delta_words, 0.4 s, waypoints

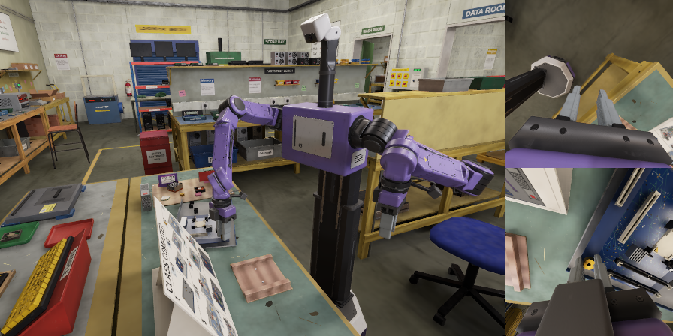R -114 568 868, 0 100 0, -70 0 71, 21. L 363 423 659, 0 100 0, -63 0 -78, 33. Base. Camera 599, -1 34 94, 100 2 0

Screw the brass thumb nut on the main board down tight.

R left 1 away 1 cw 1 open 15 L right 0 B500500500
